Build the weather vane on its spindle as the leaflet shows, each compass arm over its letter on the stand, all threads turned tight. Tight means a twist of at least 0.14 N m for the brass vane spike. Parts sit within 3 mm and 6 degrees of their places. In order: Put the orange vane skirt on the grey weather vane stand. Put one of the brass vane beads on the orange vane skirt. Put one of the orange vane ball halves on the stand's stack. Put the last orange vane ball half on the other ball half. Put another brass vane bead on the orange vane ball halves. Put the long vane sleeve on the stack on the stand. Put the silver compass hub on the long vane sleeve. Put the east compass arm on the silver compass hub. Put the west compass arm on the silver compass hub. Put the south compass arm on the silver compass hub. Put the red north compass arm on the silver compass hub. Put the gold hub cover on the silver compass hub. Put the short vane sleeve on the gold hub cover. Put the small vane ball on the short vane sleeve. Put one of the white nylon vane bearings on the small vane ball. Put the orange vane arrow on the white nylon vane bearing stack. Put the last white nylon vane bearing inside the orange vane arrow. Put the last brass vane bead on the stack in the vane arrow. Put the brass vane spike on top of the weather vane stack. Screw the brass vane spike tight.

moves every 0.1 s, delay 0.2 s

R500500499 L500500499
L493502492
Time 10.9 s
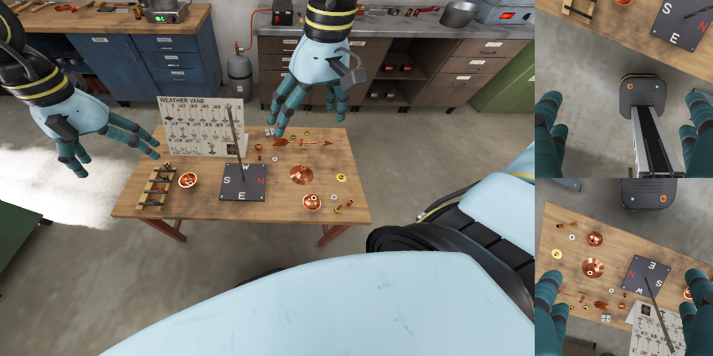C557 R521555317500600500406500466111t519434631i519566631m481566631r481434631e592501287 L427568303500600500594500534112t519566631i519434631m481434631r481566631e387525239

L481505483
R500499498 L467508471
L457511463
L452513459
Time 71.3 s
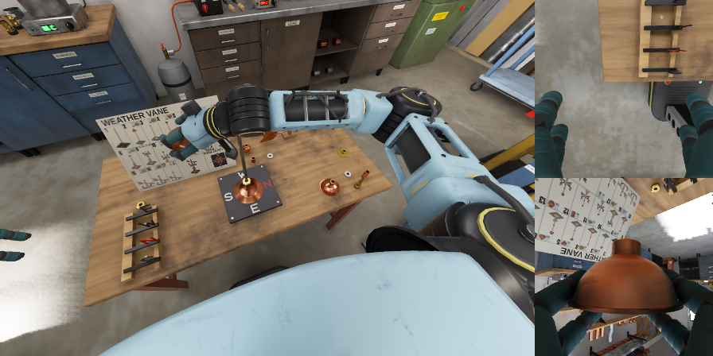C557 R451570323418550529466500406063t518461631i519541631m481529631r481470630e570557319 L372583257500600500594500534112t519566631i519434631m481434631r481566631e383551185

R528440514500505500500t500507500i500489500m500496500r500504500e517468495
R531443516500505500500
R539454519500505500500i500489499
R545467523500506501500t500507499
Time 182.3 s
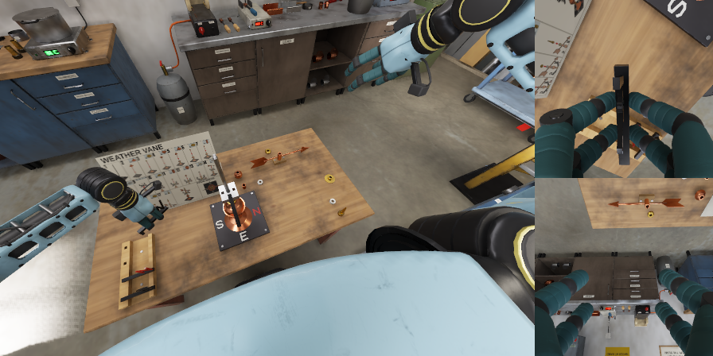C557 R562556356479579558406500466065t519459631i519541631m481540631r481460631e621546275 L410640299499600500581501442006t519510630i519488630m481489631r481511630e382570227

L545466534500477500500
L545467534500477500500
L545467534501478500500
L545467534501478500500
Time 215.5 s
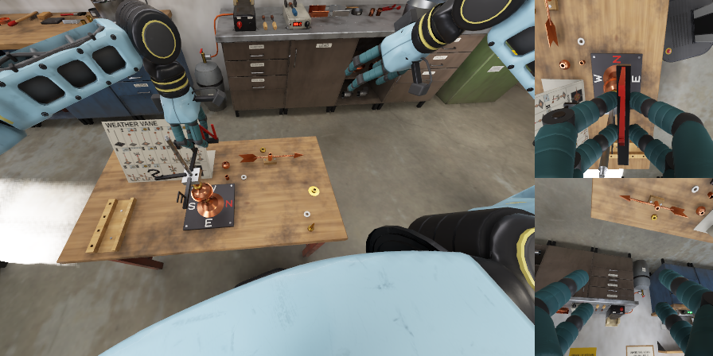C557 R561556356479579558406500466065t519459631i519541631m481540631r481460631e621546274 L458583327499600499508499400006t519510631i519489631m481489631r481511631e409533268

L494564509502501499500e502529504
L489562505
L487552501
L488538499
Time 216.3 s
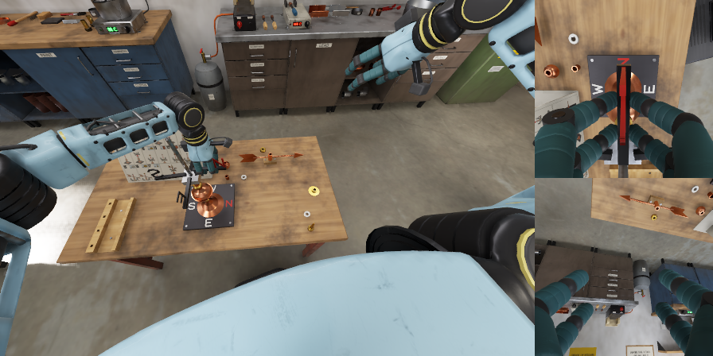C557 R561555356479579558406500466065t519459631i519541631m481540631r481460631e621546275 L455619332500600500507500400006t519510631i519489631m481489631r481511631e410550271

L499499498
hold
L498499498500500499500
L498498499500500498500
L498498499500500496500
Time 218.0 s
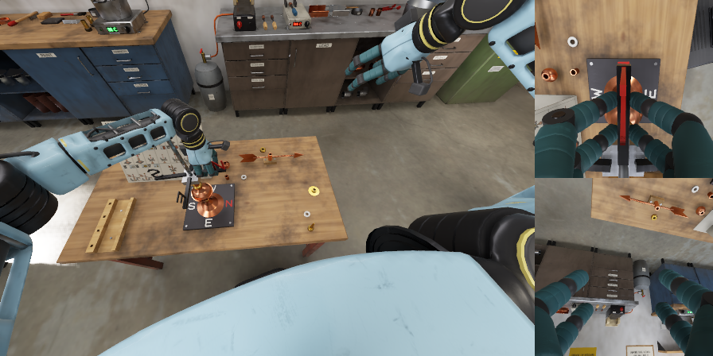C557 R561555356479579558406500466065t519459631i519541631m481540631r481460631e621546275 L454622332504600500507500400006t519511631i519489631m481489631r481511631e409553270

L500505498t500487494i500525486m500524486r500477487
L500503498500500502500t500495498i500509496m500509496r500492496
Lt500501500i500499500m500499500r500501500
L500500499t500503500i500497500m500497500r500503500
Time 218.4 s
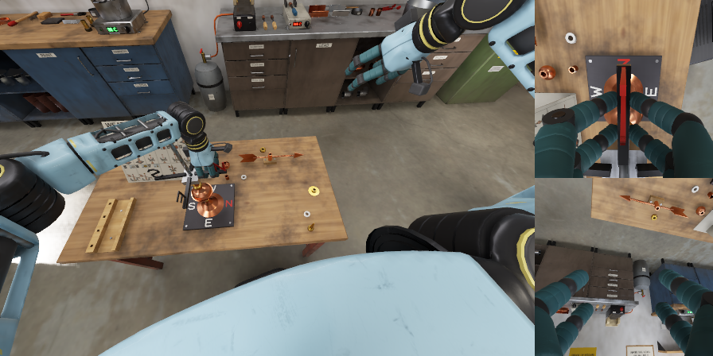C557 R561555356479579558406500466065t519459631i519541631m481540631r481460631e621546275 L454625333501600500507500400006t519511631i519489631m481489631r481511631e410554271

Lt500505500i500495500m500495500r500505500
Lt500506500i500494500m500493500r500507500
Lm500495500
Li500497500m500497500r500503500
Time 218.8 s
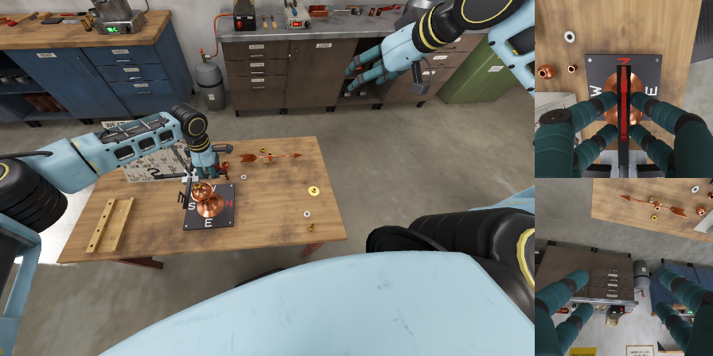C557 R561555356479579558406500466065t519459631i519541631m481540631r481460631e621546275 L454625333500600500507500400012t519514631i519486631m481486631r481514631e411554271

hold
hold
R499515498499504499500t500506500i500494500m500494500r500506500 L499485498
R499533497498508499500t500512500i500488500m500488500r500512500 L499469498e496484498
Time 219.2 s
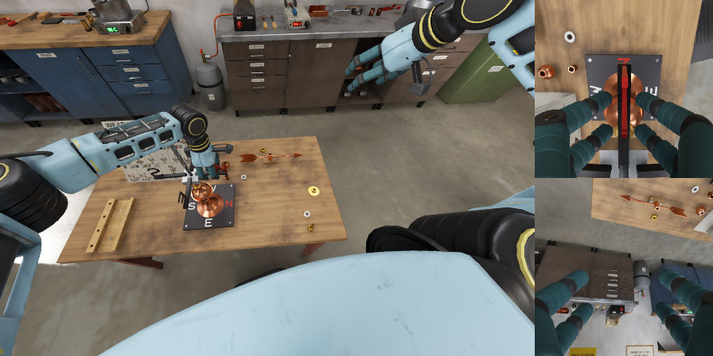C557 R561555356479579558406500466065t519459631i519541631m481540631r481460631e621546275 L454625333500600500507500400021t519519631i519481631m481481631r481519631e411554271

R498550496497511499500t500512500m500488500r500512500e502503493 L500455498e496477499
R498559495497513499500t500512500i500488500m500488500r500511500 L499450496500501500500e496476499
R499563495496514499500t500503500i500495500m500495500r500505500 L496451485500506502500e489477493
R499564496496514499500t500508498i500487497m500487497r500513497 L491454472500511504500e482475487
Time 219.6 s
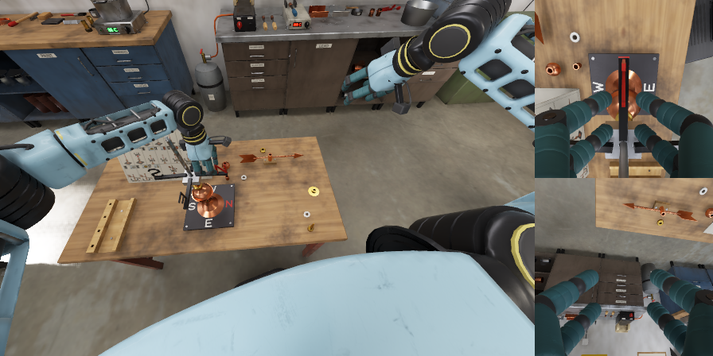C557 R561569356485580558403500475044t519470631i519531631m481530631r481470631e622546273 L454615332500600500507500400021t519519631i519481631m481481631r481519631e410550271

R498564496496514500500t500503499i500496499m500496499r500503499 L487459459500516506500
R498564495497513500500t500509498i500487497m500488497r500511497 L483462452500519508500
R498564495497513500500t500501500i500497500m500498500r500502500 L479465449500521509500
R499564495497513500500t500498501i500503501m500504501r500497501 L474467449500522509500
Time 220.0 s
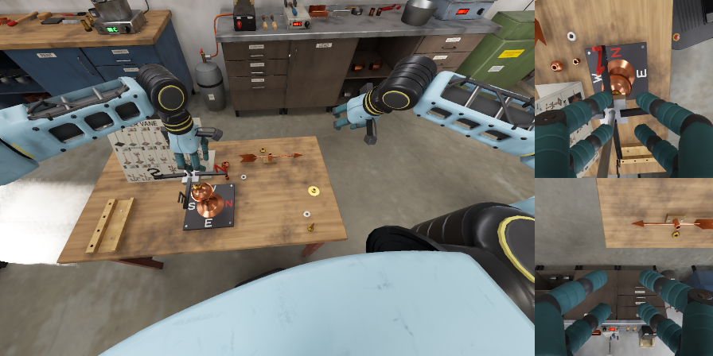C557 R561592355496583555400500493028t519477630i519522630m481521630r481479629e621547273 L451598322495600502493502400022t519519631i519481631m481481631r481519631e403541266

R499564496497512500500m500507502r500494502 L466471452501523510500
R499564497497512500500 L459476456501523510500
R499565496497511500500 L451482462502523509500e469496450
R499565496497511500500 L445487468503523509500e470500443
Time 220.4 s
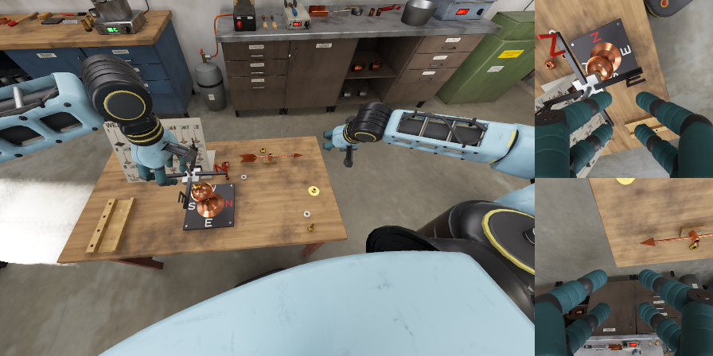C557 R561615354504585552400500508030t519476631i519522631m481523630r481477630e619549279 L441587306484598508466502406022t519519631i519481631m481481631r481519631e392534254

R499564496497511500500 L441492473503522508500e473506438
R500564497497510500500e478517530 L438496477504521508500e478514436
R500564497498510501500 L437498480504521508500e483518433
R500564498498510501500 L436499482505521507500e490519431
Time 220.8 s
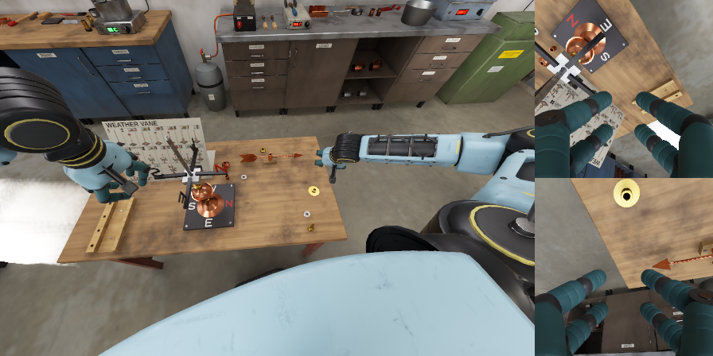C557 R562639353511587547402500522031t519476631i519524631m481524631r481476631e614554289 L422582295478596518441502419022t519519631i519481631m481481631r481519631e381534234

R500564497498510501500 L436499481505521507500
R500562497498510501500 L437499481506520506500
R500554497498508501500 L437500480507520506500
R500541498498506501500 L437503481507520506500
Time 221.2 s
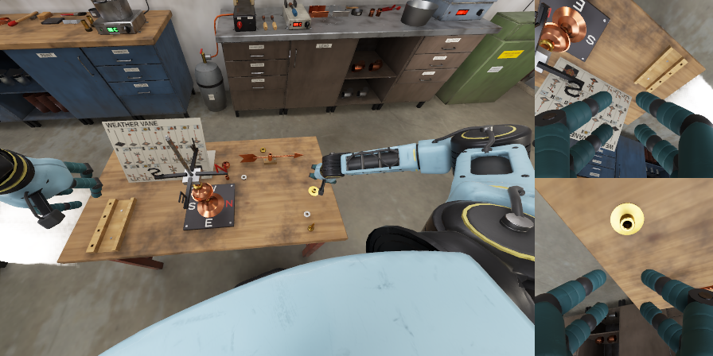C557 R562663352515589543406500534032t519476631i519524631m481524631r481476631e605562299 L399582289477593530422501437022t519519631i519481631m481481631r481519631e377541208

R500524499 L441512482507519505500
R500510499500502500500 L449523484506516504500
L465530488504511503500e513512472
L481531492
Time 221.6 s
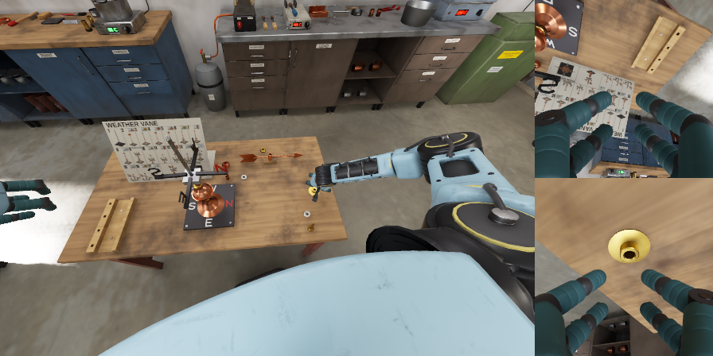C557 R562677352518590540408500540032t519476631i519524631m481524631r481476631e597570303 L378585284481588543409501459022t519519631i519481631m481481631r481519631e382549187

L494521497501502501500
hold
L501502499
L501500499
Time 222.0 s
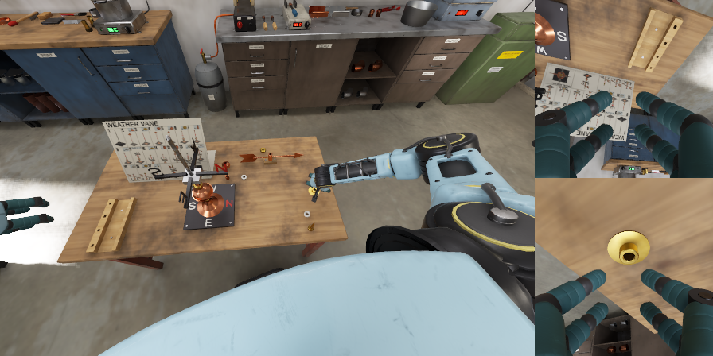C557 R562677352518590540409500540032t519476631i519524631m481524631r481476631e596571303 L371594282483587547406500465022t519519631i519481631m481481631r481519631e385552180

hold
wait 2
L501499500
hold
hold
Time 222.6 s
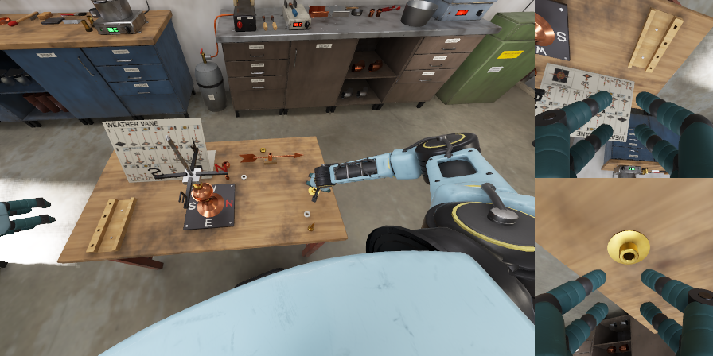C557 R562677352518590540409500540032t519476631i519524631m481524631r481476631e596571303 L371594282483587547406500465022t519519631i519481631m481481631r481519631e385552179

hold
R499506500507500497500
R498513501514500494500
R497518502518500492500
R496519502518500492500i500499500m500499500
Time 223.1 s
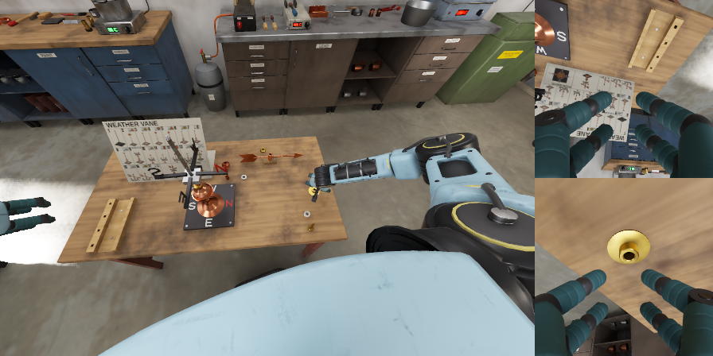C557 R562677352519589542409500541032t519476631i519524631m481524631r481476631e596572303 L371594282483587547406500465022t519519631i519481631m481481631r481519631e385552180

R497518502514500494500t500503499i500494499m500494499r500505499
R499516501t500499500i500500501m500500501r500499500
R500510501t500503499i500495499m500495499r500505499
Rt500500501i500502501m500501501r500499501
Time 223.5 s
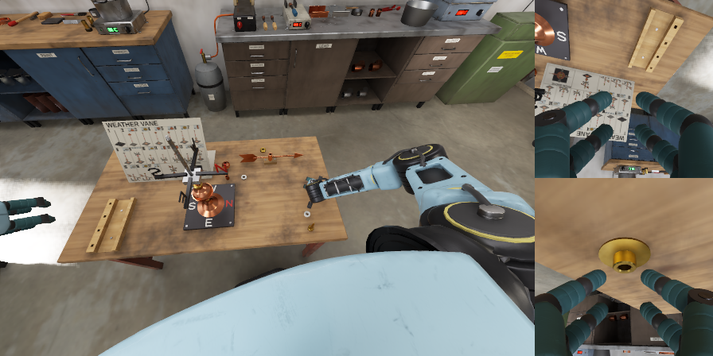C557 R561684353527576559409501541030t519476631i519523631m481523631r481476631e589581303 L371594282483587547406500465022t519519631i519481631m481481631r481519631e385552180

R500501500501499500500i500501500m500501500
Rt500504501i500496501m500496501r500504501
Rt500510500i500495500m500495500r500510500
Rt500505500
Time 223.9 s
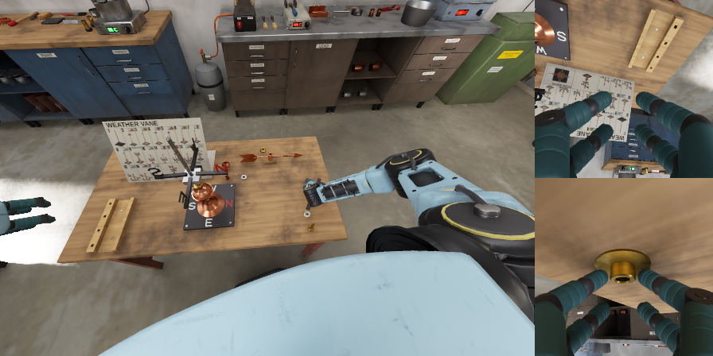C557 R561686354527575561409500541028t519477631i519522631m481522631r481478631e587583303 L371594282483587547406500465022t519519631i519481631m481481631r481519631e385552180

Rt500499500m500494500r500505500
Rt500498500i500499500m500495500r500503500
R501500499t500504499i500496499m500498499r500502499
Rt500508498i500492497m500495497r500506497
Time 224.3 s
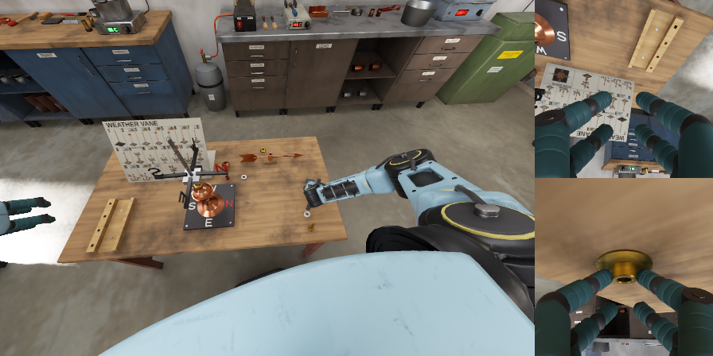C557 R561686354527574561408500540021t519482632i519519632m481517631r481486631e587583303 L371594282483587547406500465022t519519631i519481631m481481631r481519631e385552180

Rm500496498r500506498
Ri500491497
Ri500492498
hold
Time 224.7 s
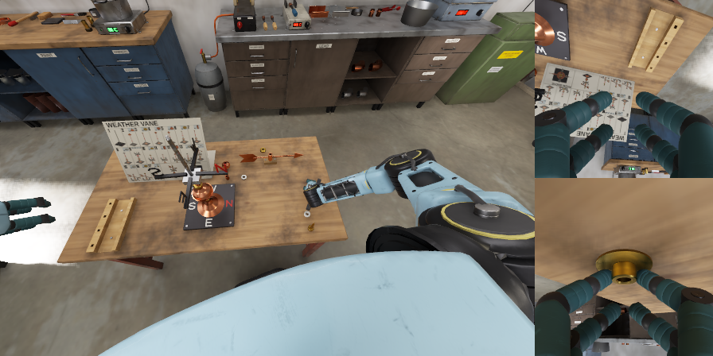C557 R561686354527574561408500540019t519483631i519519631m481512629r481490629e587583303 L371594282483587547406500465022t519519631i519481631m481481631r481519631e385552180

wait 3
R501500500
hold
hold
R500486500
R497472499500499500500e513482504
R487460498500496500500e515477505
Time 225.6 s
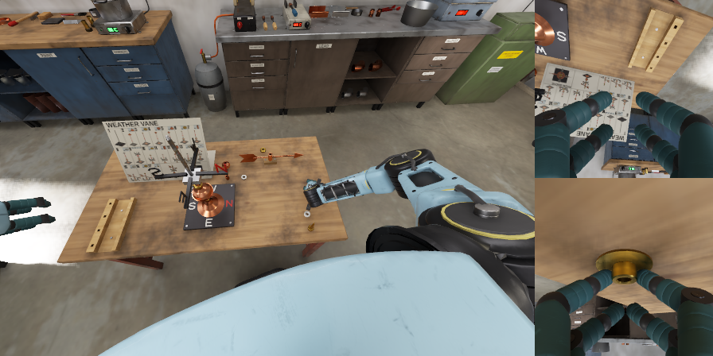C557 R561686354527574561408500540019t519483631i519519631m481510629r481493629e587583303 L371594282483587547406500465022t519519631i519481631m481481631r481519631e385552180

R476456496500493500500e512478505 L501499499
R465454495500490500500e508481505
R458453494500488500500e504483506
R454452493500487500500e501484507
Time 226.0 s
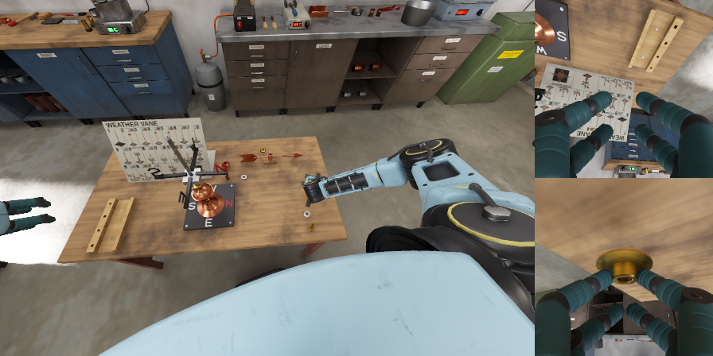C557 R555673353523575562406500535019t519483631i519519632m481510629r481493629e591576304 L371594282483587547406500465022t519519631i519481631m481481631r481519631e385552180

R453451493501487500500e498485508
R453452493501487500500
R452452493500487500500
R452452493500486500500
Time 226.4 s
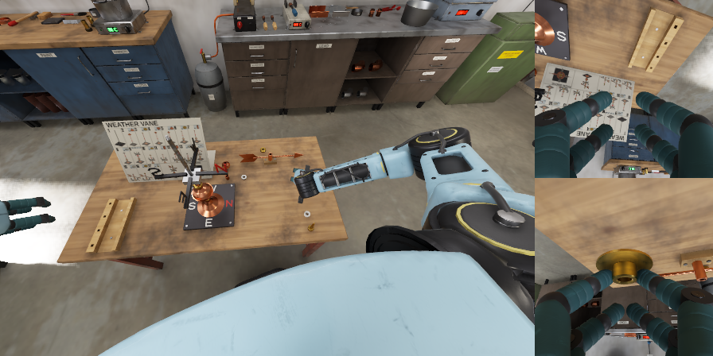C557 R537654350512574566402500518019t519483631i519519632m481510629r481493629e592569307 L371594282483587547406500465022t519519631i519481631m481481631r481519631e385551180

R453452493500486500500
R454452493501487500500
R454452493501487501500e481484514
R454452492500487501500e480483514
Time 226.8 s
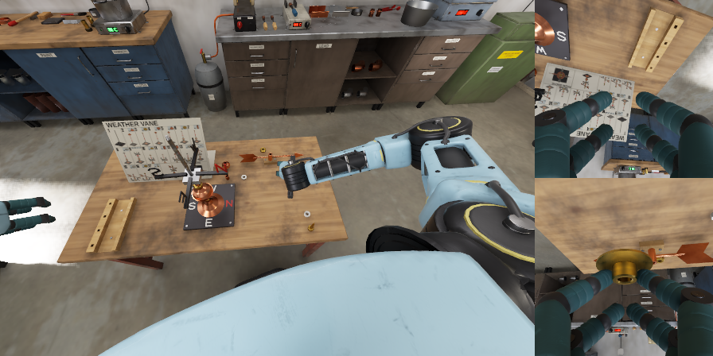C557 R521639348503575567400500503019t519483631i519519632m481510629r481493629e590566309 L371594282483587547406500465022t519519631i519481631m481481631r481519631e385551180

R454452492500487500500
R454453492500487500500
R454453493500486500500
R454452493500486500500
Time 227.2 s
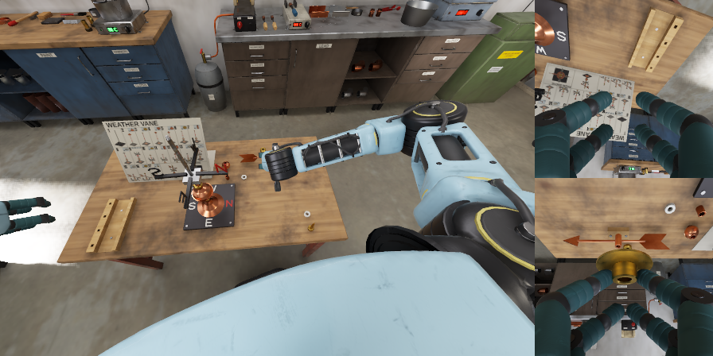C557 R504622346492574566401500487019t519483631i519519632m481510629r481493629e584560314 L371594282483587547406500465022t519519631i519481631m481481631r481519631e385551180

R454452492500487501500
R454452492500487501500e470480509
R454452492500487501500e471477508
R455452492500486500500
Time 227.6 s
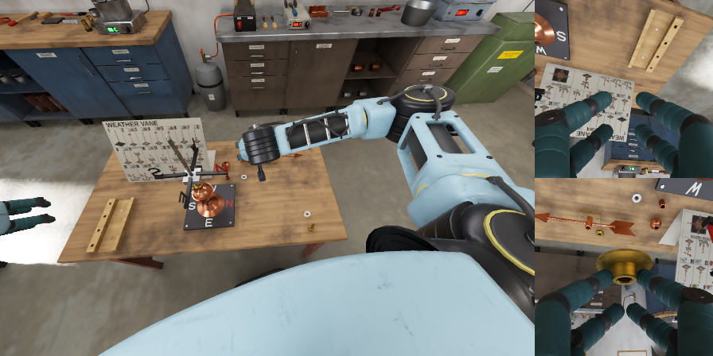C557 R487605343481575564404500471019t519483631i519519632m481510629r481493629e574554318 L371594282483587547406500465022t519519631i519481631m481481631r481519631e385552180

R455452492500486500500
R455452492500487501500
R455453492500487501500
R454454491501486501500
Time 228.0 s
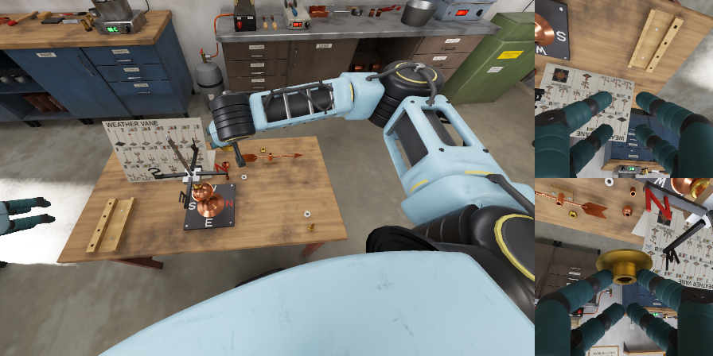C557 R470588340471575560410501456019t519483631i519519632m481510629r481493629e563546321 L371594282483587547406500465022t519519631i519481631m481481631r481519631e385551180

R451457491501485501500
R447467490500484501500
R445479490500484501500e459489492
R452490491500486501500e465495492
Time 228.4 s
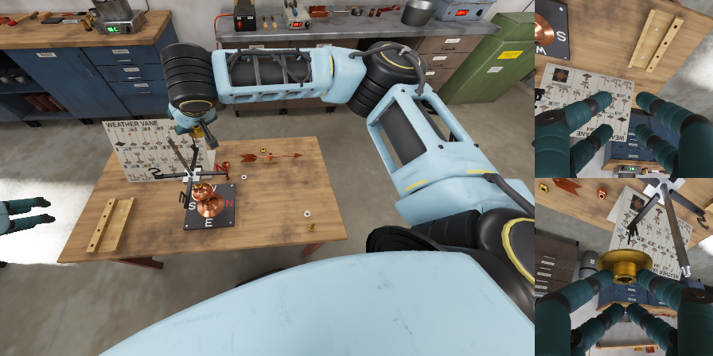C557 R452572337461575554419500441019t519483631i519519632m481510629r481493629e551540320 L371594282483587547406500465022t519519631i519481631m481481631r481519631e385552180

R463497493501489501500
R479500496501493501500
hold
hold
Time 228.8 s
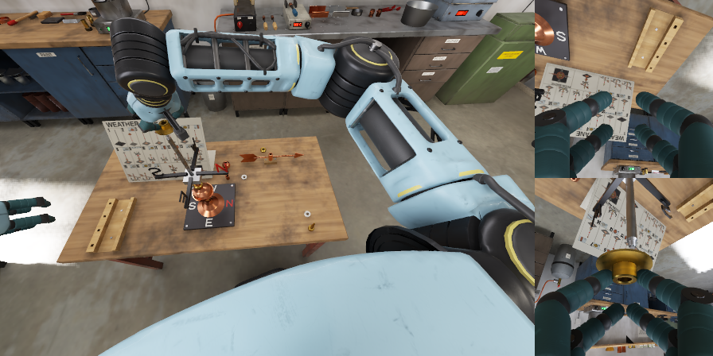C557 R436568334453575547430500429019t519483631i519519632m481510629r481493629e538537317 L371594282483587547406500465022t519519631i519481631m481481631r481519631e386551180

hold
hold
R501503499
R501507499
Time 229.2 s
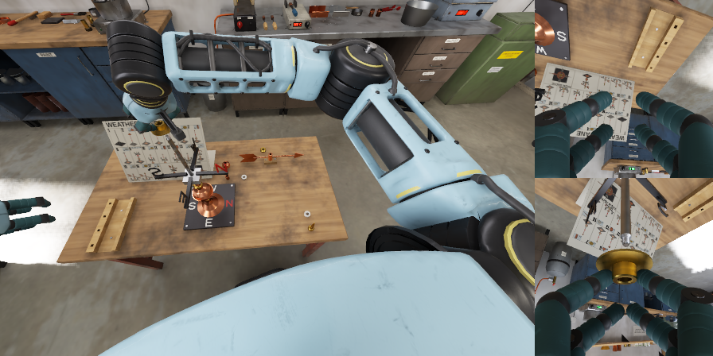C557 R434568334452575546431500428019t519483631i519519632m481510629r481493629e536538317 L371594282483587547406500465022t519519631i519481631m481481631r481519631e385552180

R502510499
R502512499t500504499i500491497
R502513498
R502514498
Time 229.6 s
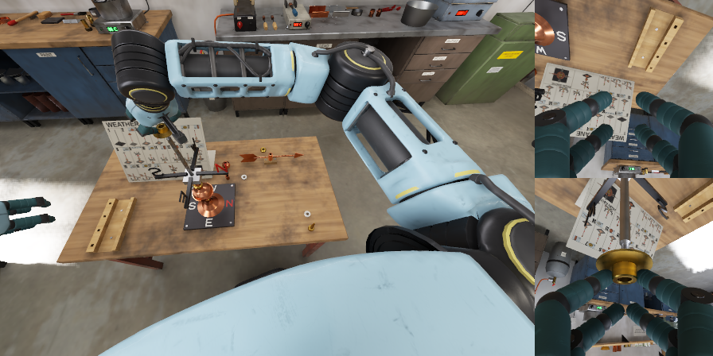C557 R434571334452574546431500428019t519483631i519519632m481510629r481493629e537539317 L371594282483587547406500465022t519519631i519481631m481481631r481519631e386551180

R502515499
R502517499
R502523499
R502531499
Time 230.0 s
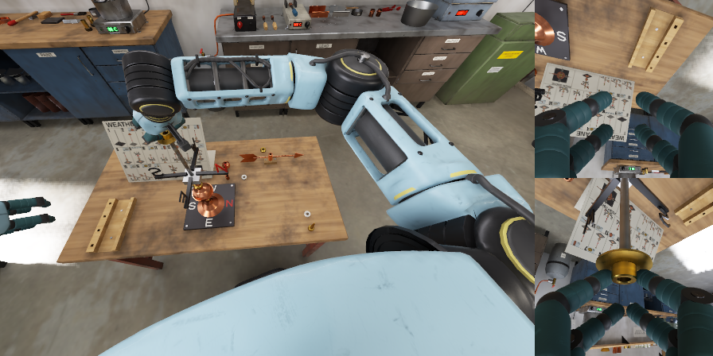C557 R434577334452574546431500428019t519483631i519518631m481510629r481493629e537541318 L371594282483587547406500465022t519519631i519481631m481481631r481519631e386552180

R502542500
R501551500
R502558500e497526498
R502561499e497526497
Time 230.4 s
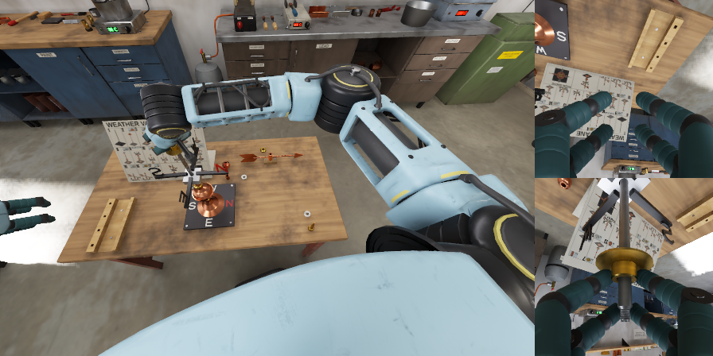C557 R434589334452574546431500428018t519484631i519518631m481510629r481493629e537546318 L371594282483587547406500465022t519519631i519481631m481481631r481519631e386551180

R502557499
R502549499
R502534499
R502522499t500503499i500494498
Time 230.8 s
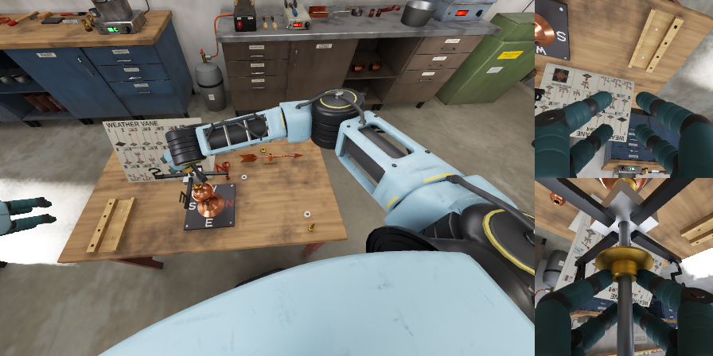C557 R434610334452575546431500428018t519484631i519518631m481510629r481493629e536556317 L371594282483587547406500465022t519519631i519481631m481481631r481519631e386551180

Rt500501500i500498500
Rt500499500i500501500m500501500r500499500
R502500499t500497500i500503500m500504500r500496500
Rt500495499i500505499m500506500r500494500
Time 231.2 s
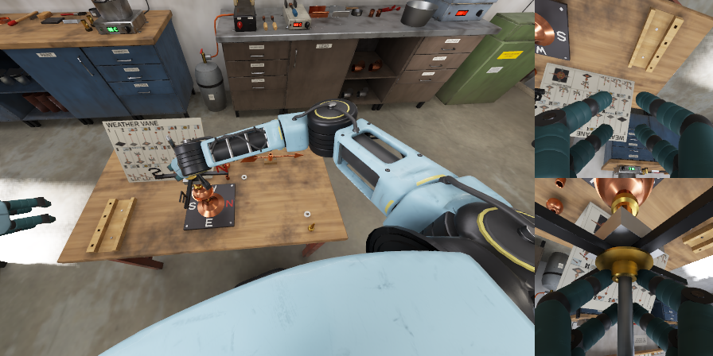C557 R434618334452574546431500428019t519484631i519519631m481510629r481493629e536561316 L371594282483587547406500465022t519519631i519481631m481481631r481519631e386552180

Rt500491499i500509499m500511501r500486501
Rt500491500i500509500m500510502r500487502
Rt500494501i500508500m500508502r500489502
Rt500500501m500505501
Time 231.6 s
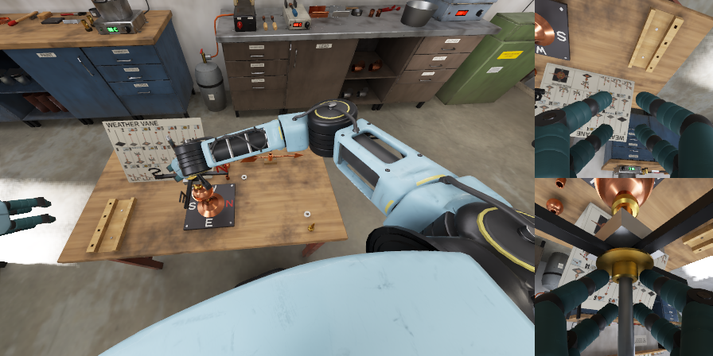C557 R434618334452574546431500428031t519477630i519524631m481517630r481485629e536561316 L371594282483587547406500465022t519519631i519481631m481481631r481519631e386552180

Rt500502500i500498500
Ri500495500m500502500r500498500
hold
hold
hold
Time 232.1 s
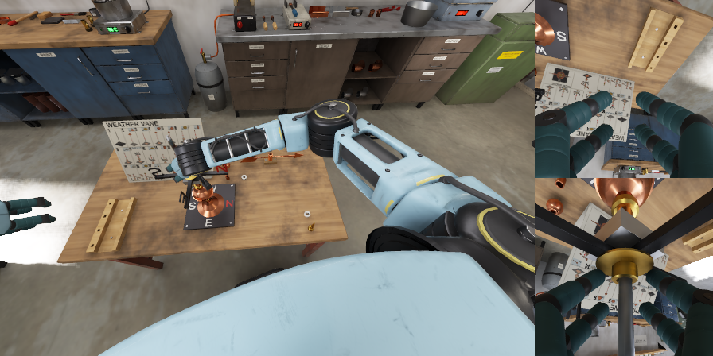C557 R434618334452574546431500428036t519475631i519528631m481524631r481477631e536561316 L371594282483587547406500465022t519519631i519481631m481481631r481519631e386552180

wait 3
R512492490t500502500i500497500m500497500r500503500
R522485481t500504499i500493498m500493498r500507498
R531477475t500504499
R535471475500501500500t500504499i500494498m500493498r500506498
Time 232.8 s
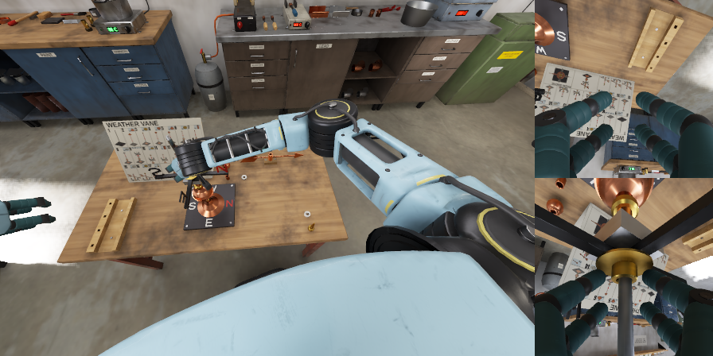C557 R435618333452575546431500428032t519476631i519525631m481524631r481476631e537561316 L371594282483587547406500465022t519519631i519481631m481481631r481519631e386551180

R538461484499502500500t500500501i500500501m500499500r500500501e528479508
R538453494499503499500i500503502m500504502r500496502e530474507
R538448503498504498500t500498501m500505502e533470506
R538446507498504498500e532470503 Le499502502
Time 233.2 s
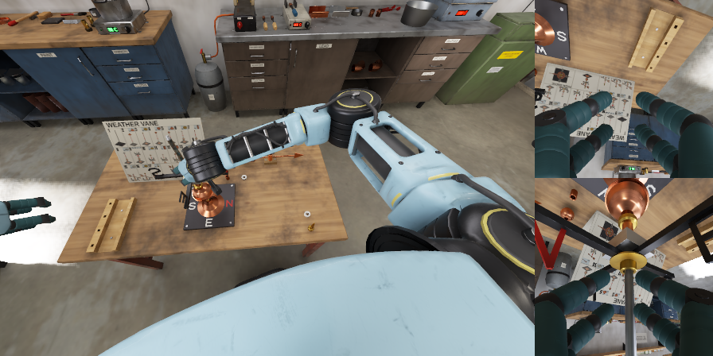C557 R446608325452574546430500428022t519480630i519518629m481517629r481482629e546557320 L371594282483587547406500465022t519519631i519481631m481481631r481519631e385552180

R540446509498504498500
R542447509499504498500
R548454511499505498500
R553462512498506498500
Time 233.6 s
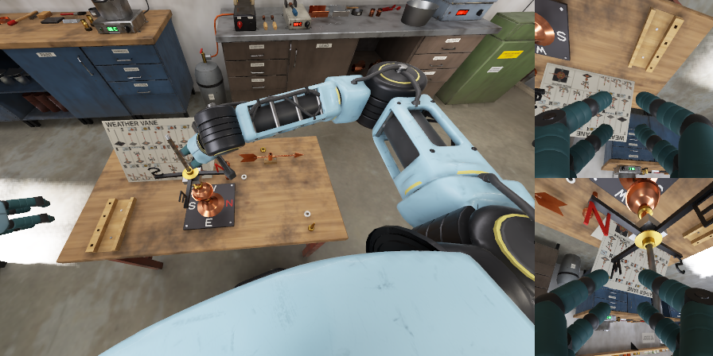C557 R460589327455576547427499431027t519478631i519522631m481521631r481478631e559546321 L371594282483587547406500465022t519519631i519481631m481481631r481519631e385551180

R559474514498507498500
R563484515497507498500
R565492516497507498500e555498477
R566496516497507497500
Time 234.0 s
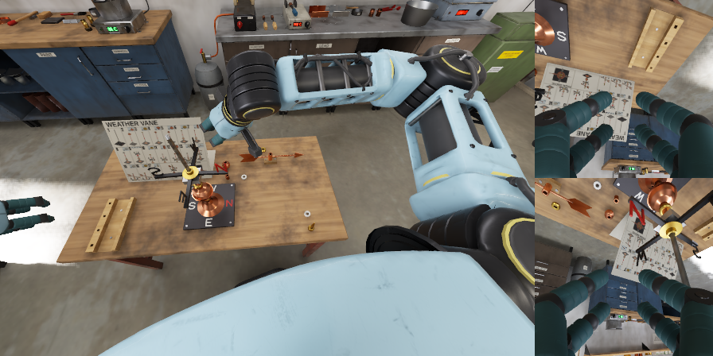C557 R478575331459578548423499436027t519478631i519522631m481522631r481478631e575540318 L371594282483587547406500465022t519519631i519481631m481481631r481519631e385551180

R566498516498507497500
R566500515498508497500
R566500515497508498500
R566501515497508498500
